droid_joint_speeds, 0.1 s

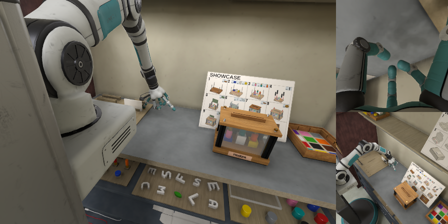R joints -6 63 77 -34 32 46, 748 -6 44, 25 -27 -93, 94 -16 31, 22, tips 0 -19 133, 114 -36 128, 11 15 133, -11 16 133, -113 -36 129. Torso joints 824. Base. Camera -142 -256 486, 87 20 -46, 25 -97 6

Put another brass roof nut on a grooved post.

[0.03, -0.18, 0.39, -0.21, -0.18, 0.22, 0.86, 0.000, 0.000, 0.000, 0.000, 0.000, 0.000, 0.000, 0.000, 0.000, 0.000, 0.000, 0.000, 0.000, 0.000, 0.000, 0.000, 0.000, 0.000, 0.00]
